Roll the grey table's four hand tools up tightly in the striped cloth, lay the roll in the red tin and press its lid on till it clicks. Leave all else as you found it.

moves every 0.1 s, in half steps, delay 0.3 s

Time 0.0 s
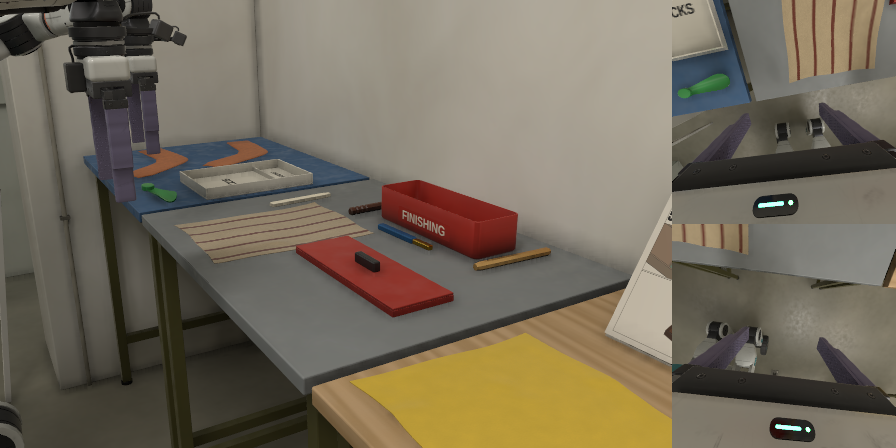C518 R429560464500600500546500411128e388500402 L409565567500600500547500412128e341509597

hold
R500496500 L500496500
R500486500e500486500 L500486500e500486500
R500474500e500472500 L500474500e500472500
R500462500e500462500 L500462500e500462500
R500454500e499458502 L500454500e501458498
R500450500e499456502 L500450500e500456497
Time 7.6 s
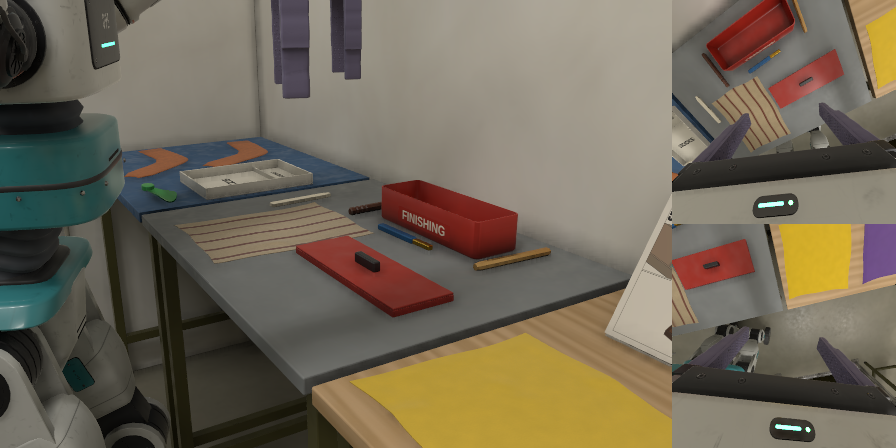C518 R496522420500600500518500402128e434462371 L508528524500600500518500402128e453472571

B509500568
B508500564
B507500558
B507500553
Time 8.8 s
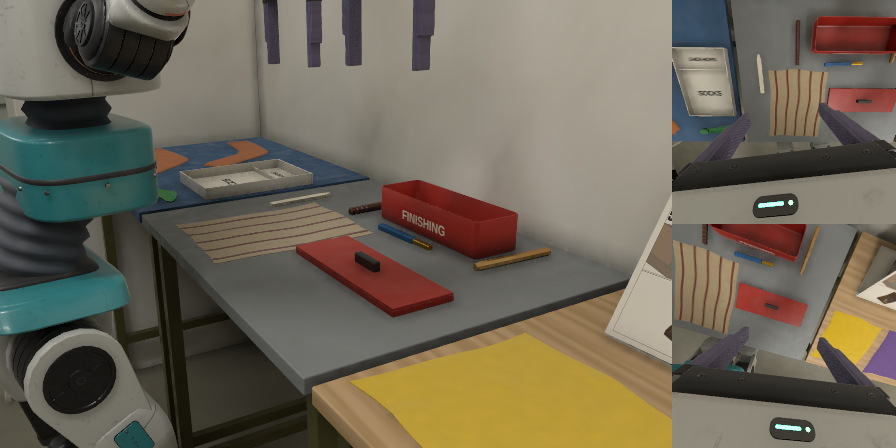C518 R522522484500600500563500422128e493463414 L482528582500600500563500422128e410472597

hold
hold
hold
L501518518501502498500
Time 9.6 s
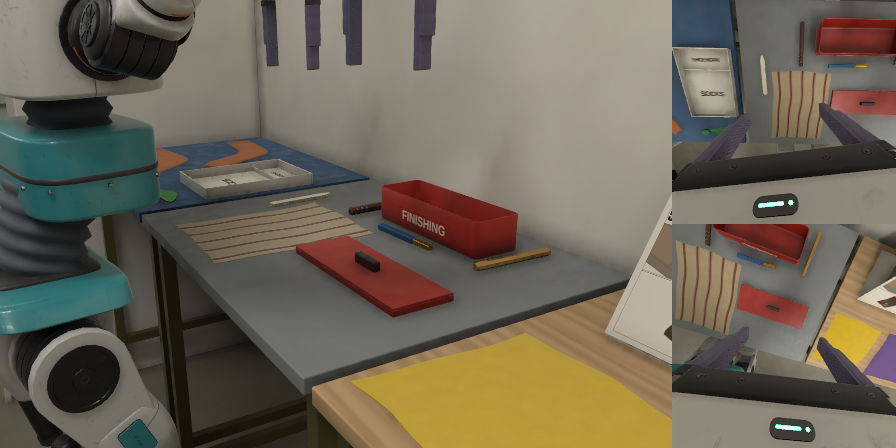C518 R522522485500600500564500423128e495463416 L482530585501600501563500422128e409472598

L505576579504506491460
L504576578507506490460
L504576578507506490460e479534524
L504576578507506490460
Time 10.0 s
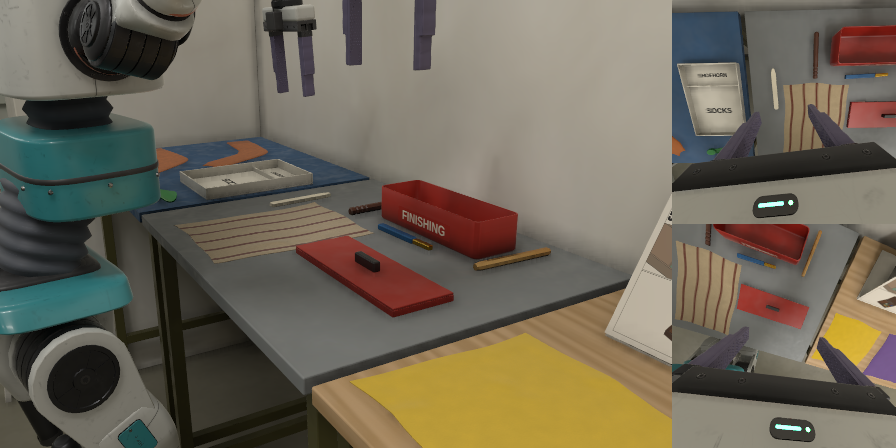C518 R522522486500600500564500423128e495463416 L482546601507600504560499420088e404480606

L505576579507504490500
L504576578507504490460
L503572575506506492478
L503558560506506492500
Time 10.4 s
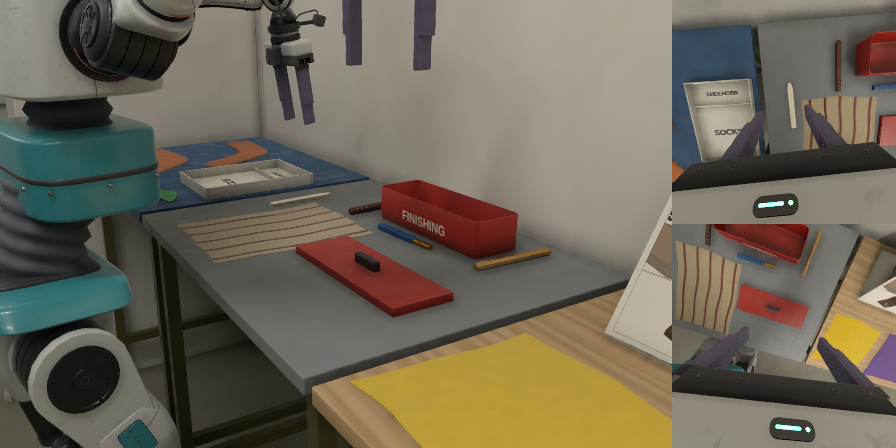C518 R522522486500600500564500423128e495463416 L483563618514599509556500417065e399489611

L503542542
L502520521502500497500
L501506506
hold
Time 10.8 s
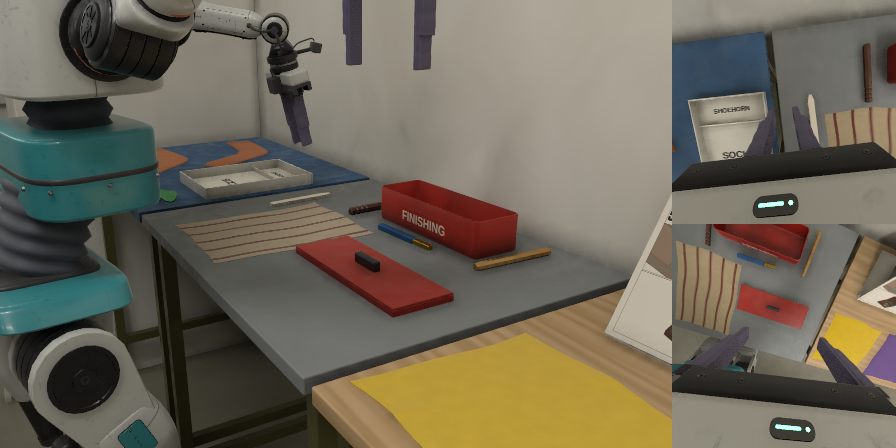C518 R522522486500600500564500423128e495463416 L483578633519597512553500415032e397498614

L500498500
hold
hold
R501500498
R505500496501502498500
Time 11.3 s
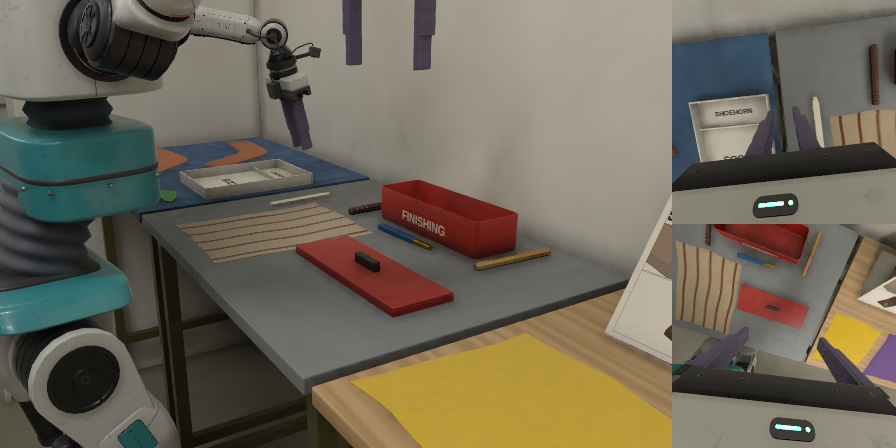C518 R522522486500600500564500423128e495463416 L483579635520597513553500415032e397500615

R512498491503506500500
R520498483506508499500e495506484
R528498476507512498500e491508476
R536498469510516497500e488516469
R543500463512518497500e488522463
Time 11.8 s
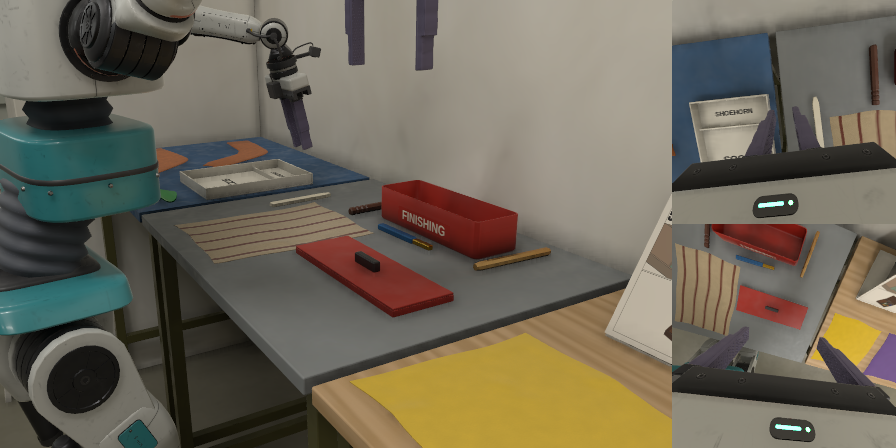C518 R523522485500600501562500422128e495464415 L483579635520597513553500415032e397500615

R547504455514522498500e487528460
R550510450514524498500e489534459
R553518447514524498500e488542456
R552524444516524499500e490544460
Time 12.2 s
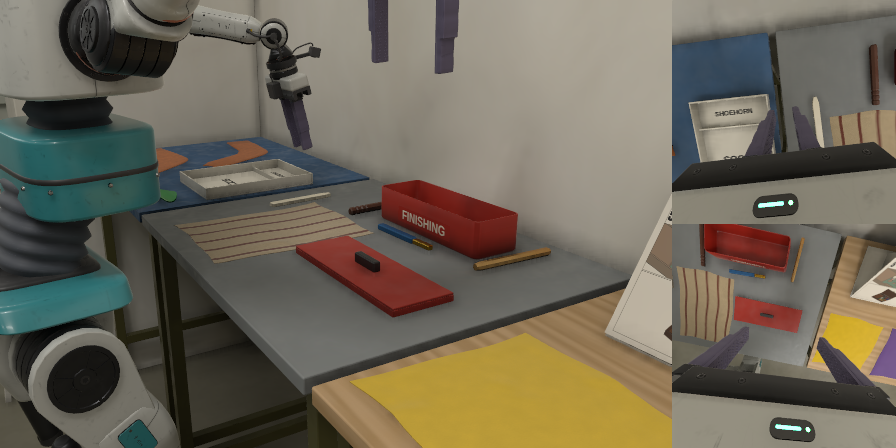C518 R531522478502600508553506415128e493467408 L483579635520597513553500415032e397500615

R551534446516524502500e492554461
R550546450518522503500e498562466
R547558458516522505500e500568470
R544566468516520505500e507570480
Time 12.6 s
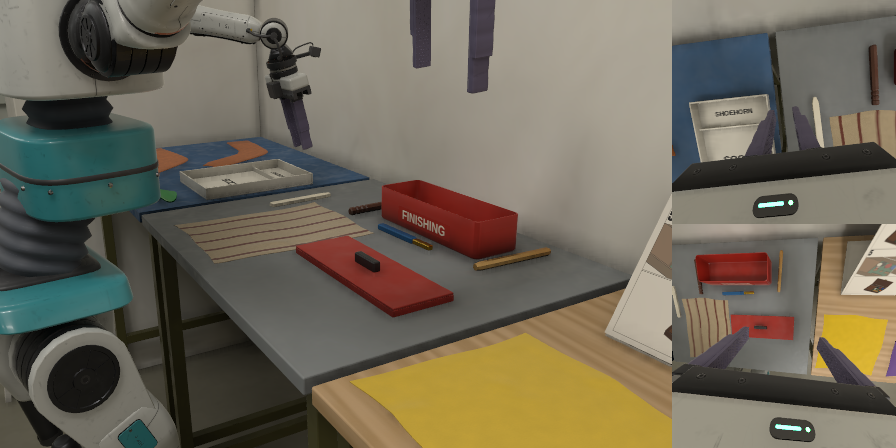C518 R543525467505598520536517408128e490476399 L483579635520597513553500415032e397500615

R540574483515516506500e513572490
R535582496512512507500e518572499
R533586512510508507500e524572508
R528586529508504506500
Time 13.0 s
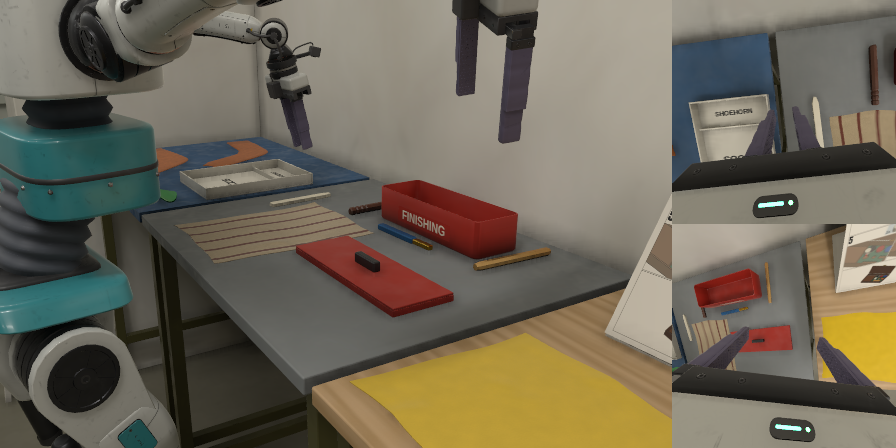C518 R553537458506594533520531407128e491492392 L483579635520597513553500415032e397500615

R526584545506500505500e531560528 Le501500498
R524578558503496502500e538554539 Le500502500
R520568570500492500500e541542546
R518560576497490498500e541530551
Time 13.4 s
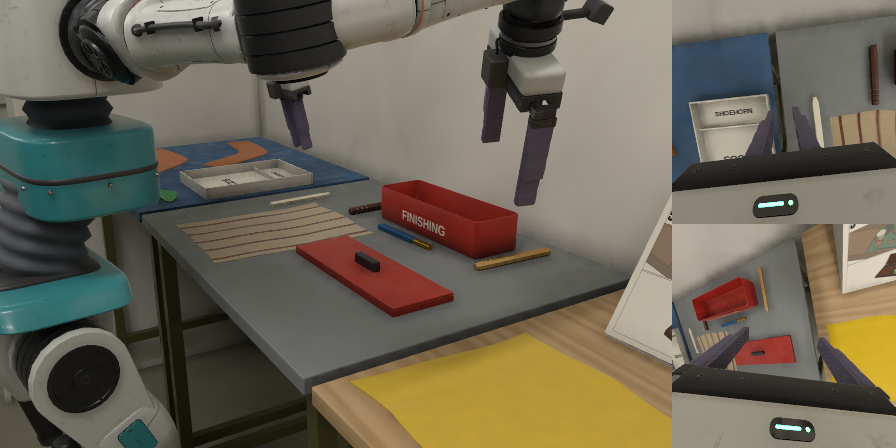C518 R561556460502591541512540409128e496507394 L483579635520597513553500415032e397500615

R518548576495488496500e541522556
R519538577492488494500e540512560
R519528574492486491500e537504561
R520518570490486487500e532494557
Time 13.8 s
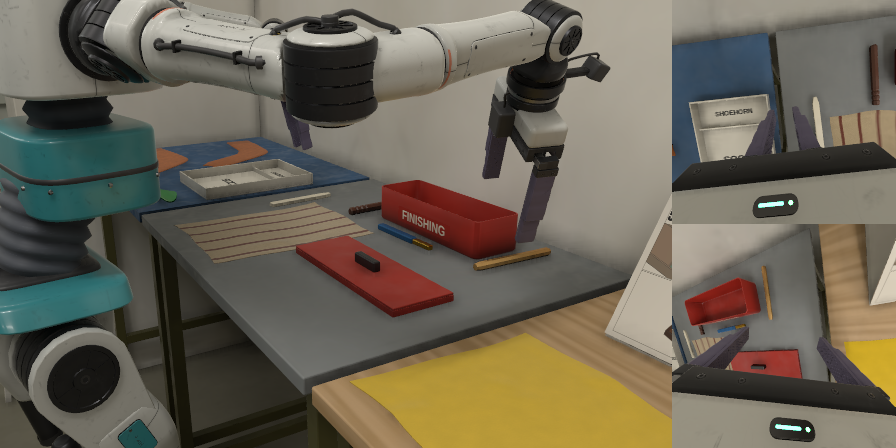C518 R565572475498591542517541410128e505518404 L483579635520597513553500415032e397500615

R520510563488486486500e527484553
R521500556488488486500e523482550
R523494550489488484500e521480548
R523492540489490484500e517480543
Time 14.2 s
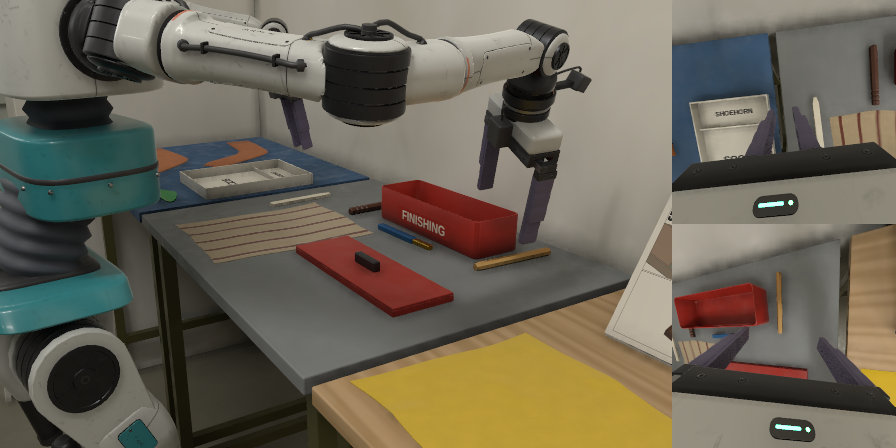C518 R569578492500594535529534410128e513519418 L483579635520597513553500415032e397500615

R523488532491490486500e514480538
R520486527492492487500e512478531
R517486520492494487500e508482523
R514488515494496491500e506490519
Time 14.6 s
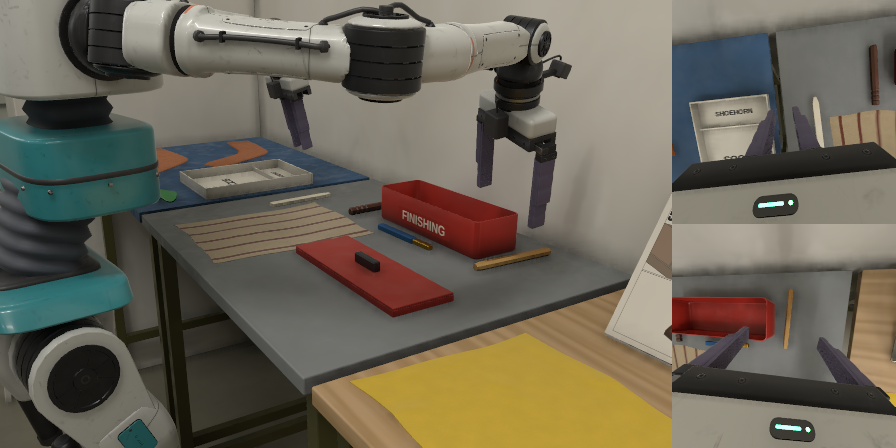C518 R574578503508596527540522411128e517514429 L483579635520597513553500415032e397500615

R510492510496498495500e503488512
R505496504e501494506
hold
hold
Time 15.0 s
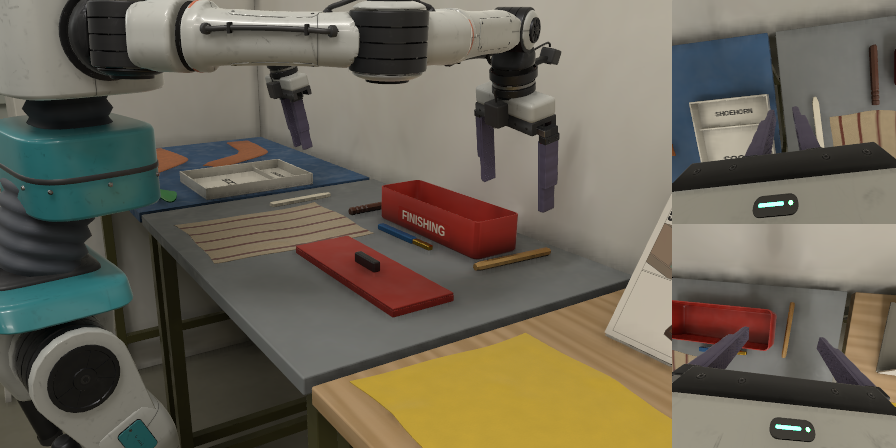C518 R578575508515596522546513412128e519511435 L483579635520597513553500415032e397500615

hold
R500518500500500500460
R500536500500500500460
R502556501500500500460
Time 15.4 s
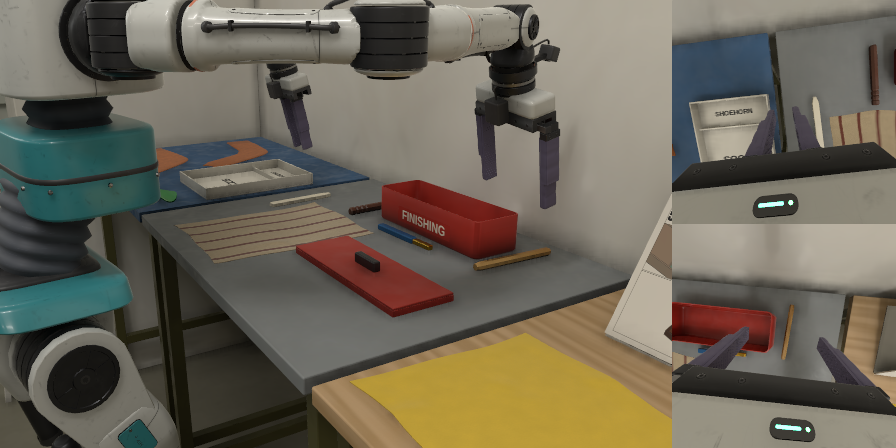C518 R578574508516596522547512412128e519510436 L483579635520597513553500415032e397500615

R500568500
R500560500500498497460
R501540498500498497460
R500520500500500500460
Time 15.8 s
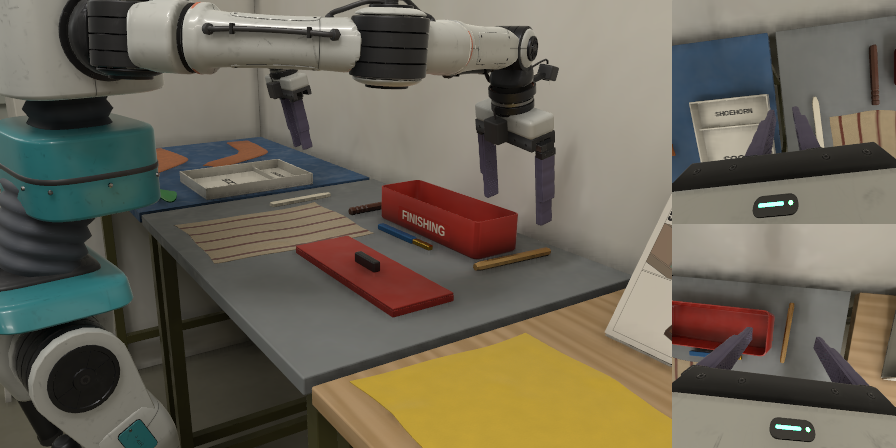C518 R578583508515596521547512412105e519513437 L483579635520597513553500415032e397500615

R502522491497502500475
hold
hold
R504550488494500501500
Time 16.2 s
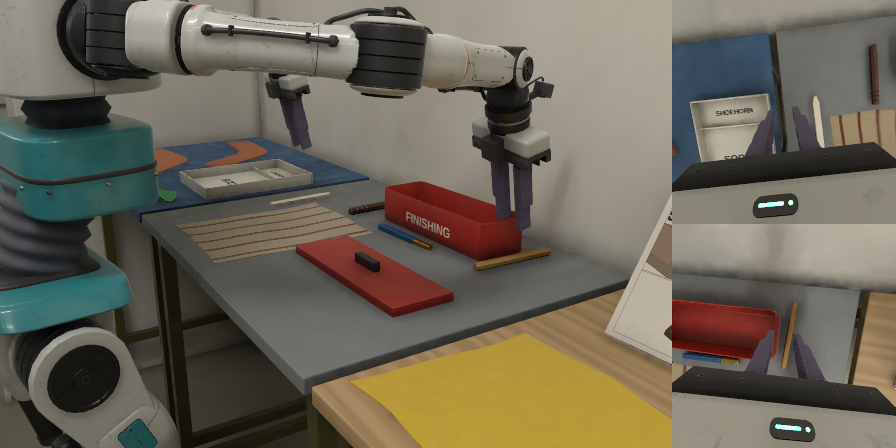C518 R578588510516596524548513413031e519516437 L483579635521597513553500415032e396500615

R504574488
R504598488
R504620488
R510514503499500502500
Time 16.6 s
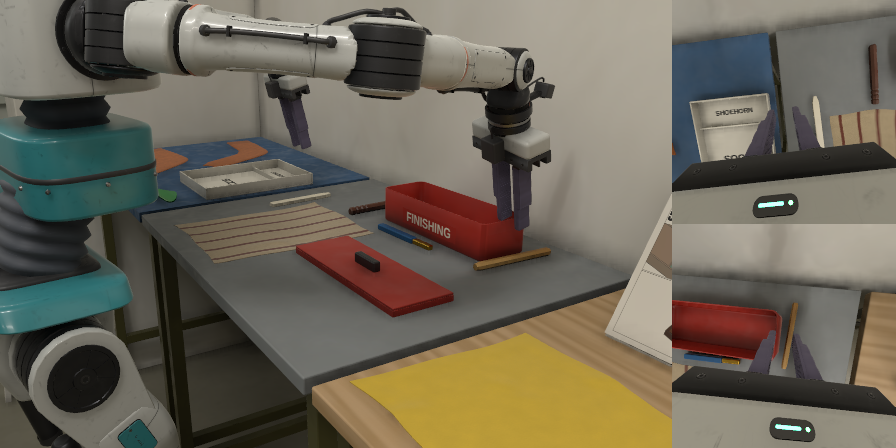C518 R578588510517595526548515413031e519516437 L483578634521597513553500415032e397500615

R509512502499500502500
hold
hold
hold
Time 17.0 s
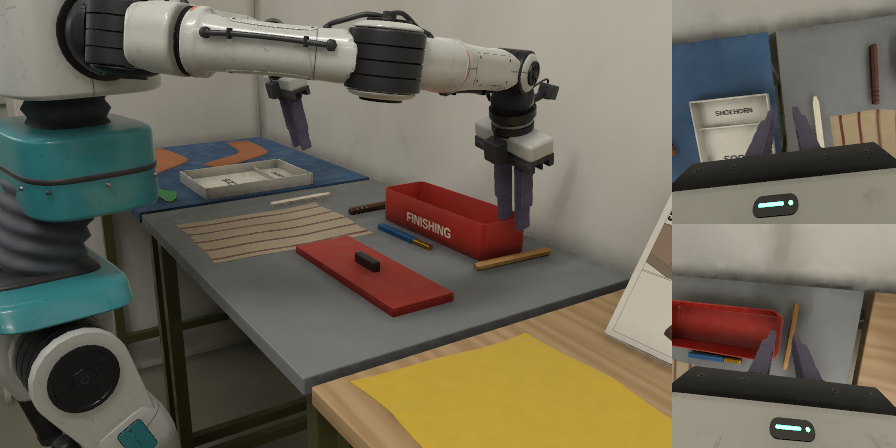C518 R579588511514595529548519414030e519517436 L483580635520597513553500415032e397500615

R494498495494500501500
R484486491490500503500
R463484479480502510500
R441494465467502518500
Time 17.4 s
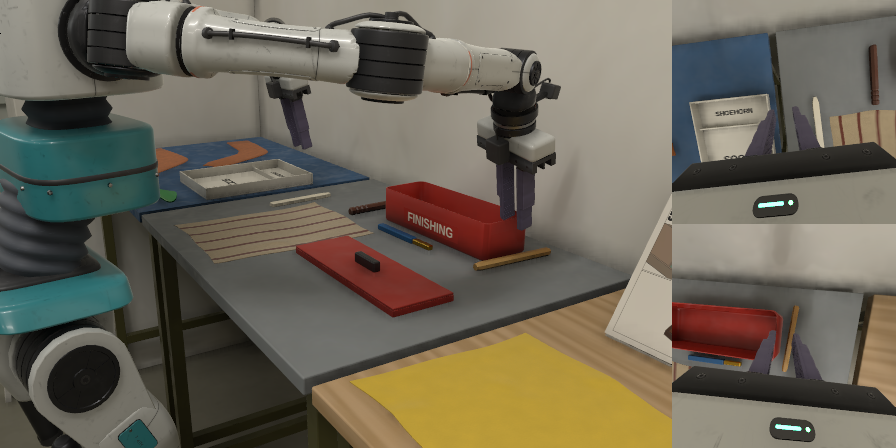C518 R579588511515595528548518414030e519517437 L483579635521597513553500415032e397500615

R438510463464502518500
R447524467470502517500
R468534479482502511500
R486540489
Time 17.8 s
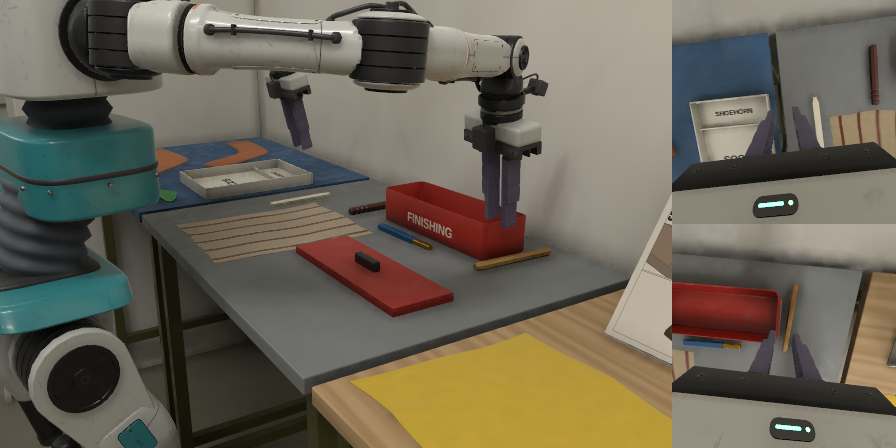C518 R570587505507599510546506411030e520514438 L483579635520597513553500415032e397500615

R492544491
hold
hold
hold
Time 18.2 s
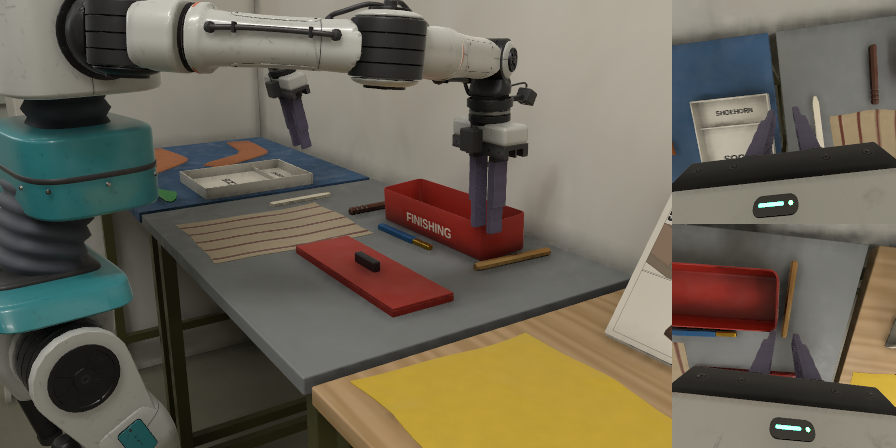C518 R565588502503600501544500410030e520514441 L483579635521597513553500415032e397500615

R493522492
R493504492
R490498493
R484498491
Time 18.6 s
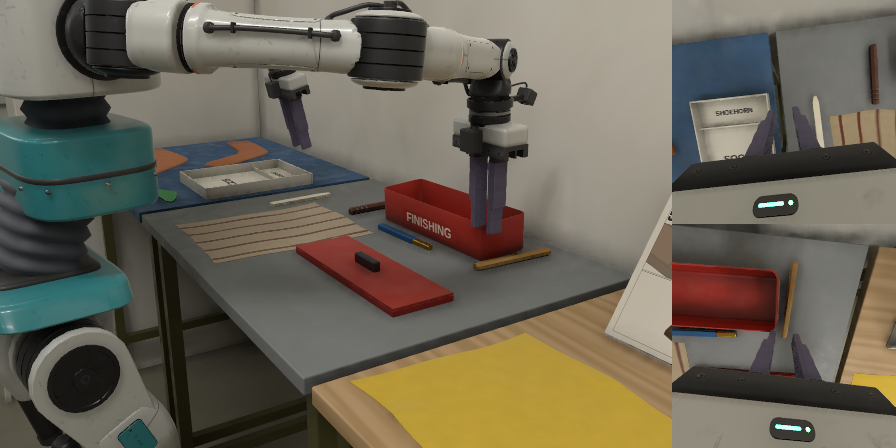C518 R565588502503600502544500410030e520514440 L483579635521597513553500415032e397500615

R489506494
R497520498
R500538500
R503546500
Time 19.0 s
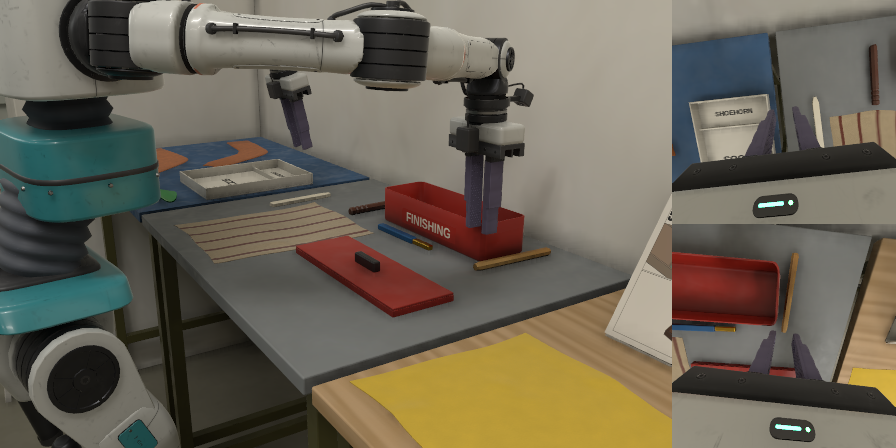C518 R562588501501600499545499410030e520514440 L483579635520597513553500415032e397500615

R506546502
R508544503
R506540502
R506534502
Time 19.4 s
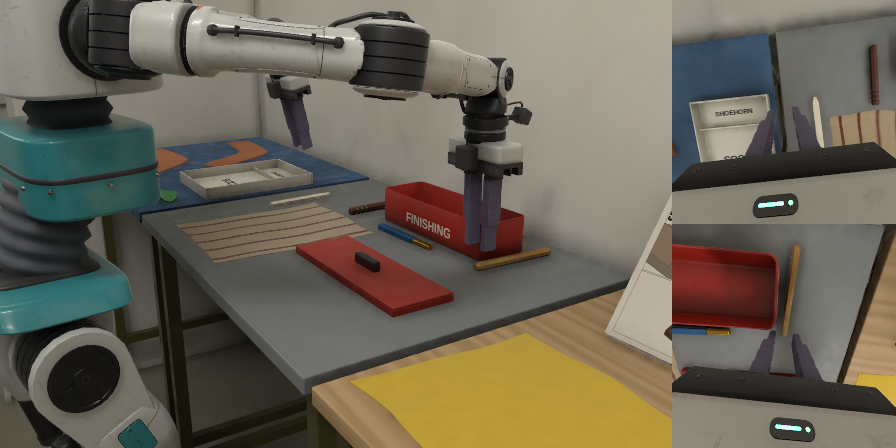C518 R562597500501600498544498410030e520516440 L483579635520597513553500415032e397500615

R504528501
R503524502
R500520500
R500524500500500500470
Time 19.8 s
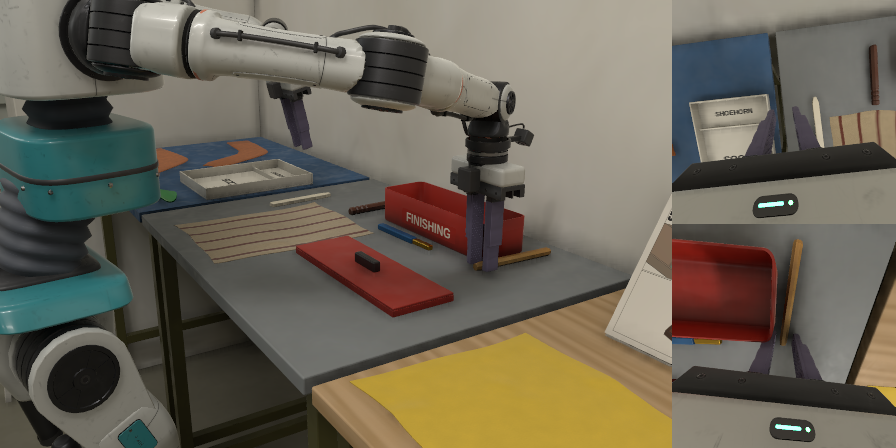C518 R564605501501600499545499410030e520520443 L483579635520597513553500415032e397500615

hold
hold
hold
hold
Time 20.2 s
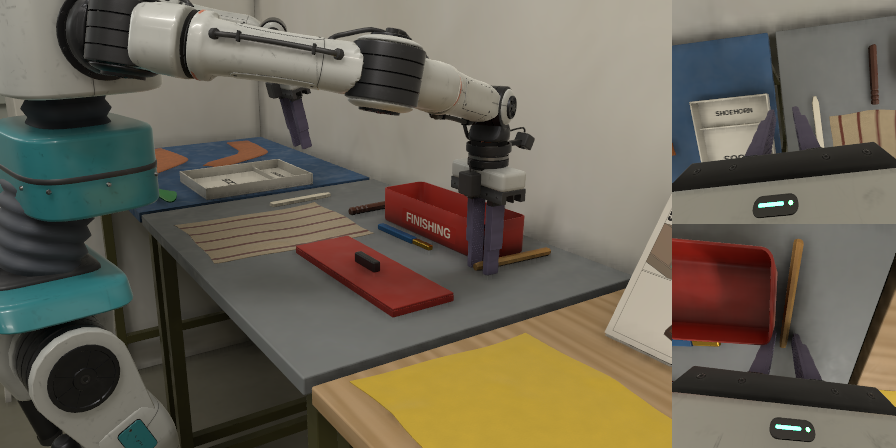C518 R564606501500600500545500410030e519521444 L483579635521597513553500415032e397500615

hold
hold
hold
R496496499 L484502505
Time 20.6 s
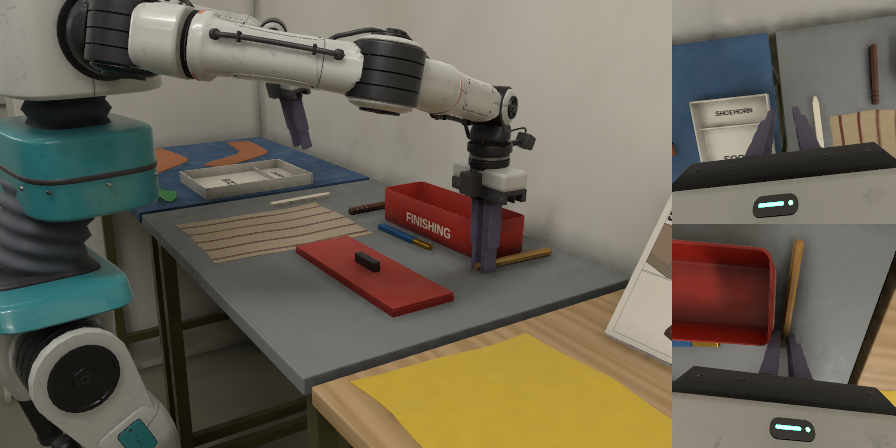C518 R564606501500600500544499410013e519521444 L483579635521597513553500415032e397500615

R491462498 L463500509
R490416497e501458476 L438498513
R484388501500502500500 L422496517
R467398518499514502500 L435498513
R446424542499526502500 L456500509
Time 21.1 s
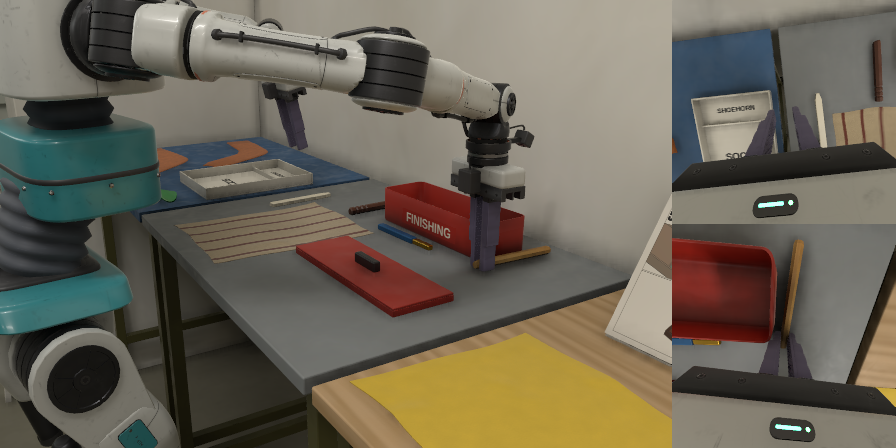C518 R563603501501600499545499411013e520520442 L479579636520597513553500415032e392500617

R428460566500536500500 L476502505
R417490580500544500500
R415502586500546500500 L500500500
R415504586502546501500
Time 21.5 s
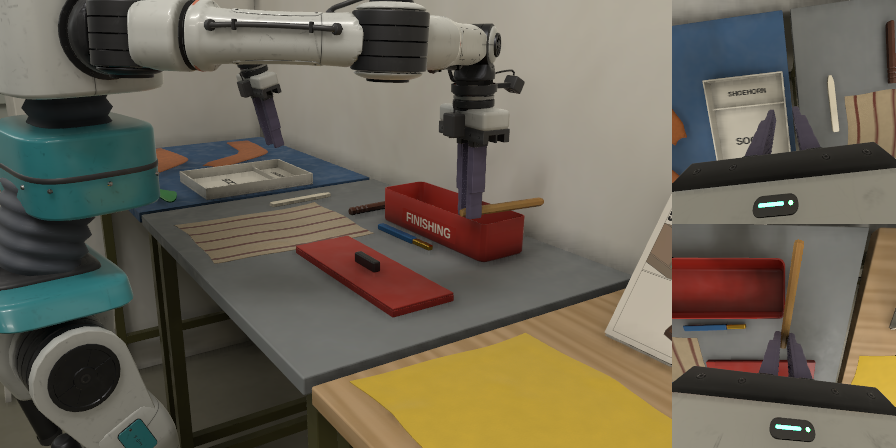C518 R556581505501600499535499406013e520511440 L466578638521597513553500415032e378498620

R413502585502548501500e502496564 L500500500
R413502585502548501500
R413502585502546501500
R413502585503546500500
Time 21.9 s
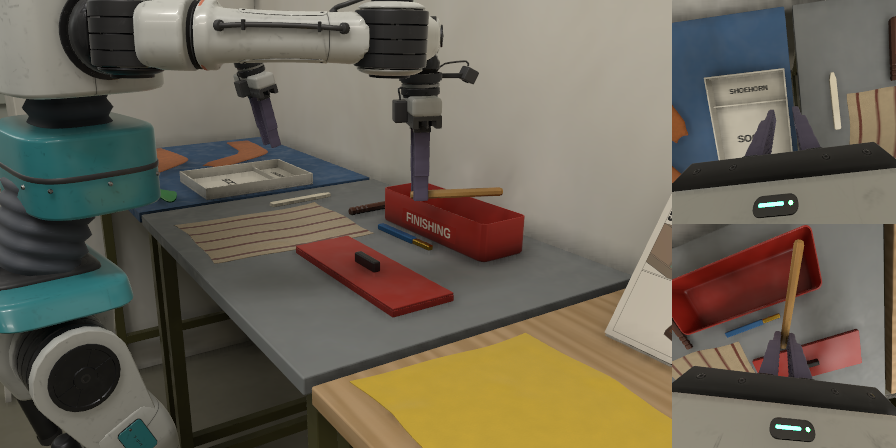C518 R537580523501600498502498400013e521511451 L465578638520597513553500415032e378498620

R415502586501548498500
R415502586500548500500
R413502585502548501500
R415502583503546500500
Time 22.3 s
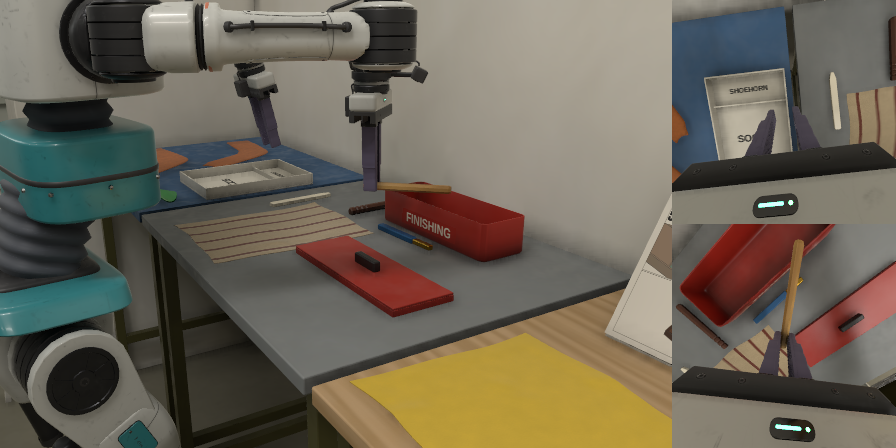C518 R517581541501600498466499406013e519511467 L464578638520597513553500415032e377499620

R415502583501546498500
R417504583501546498500
R426516575501542498500
R439528561503534500500
